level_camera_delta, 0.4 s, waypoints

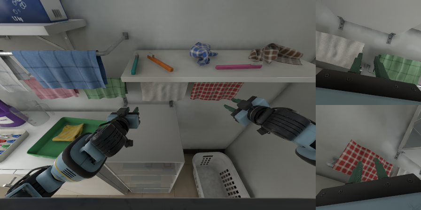R 349 340 373, -9 43 90, -70 62 -36, 34. L -121 354 345, 9 36 93, -100 7 7, 33. Base. Head 0 43. Camera 1398, 0 68 73, 100 0 0

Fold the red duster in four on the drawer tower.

R511483505513487479500 L575481509513529545500
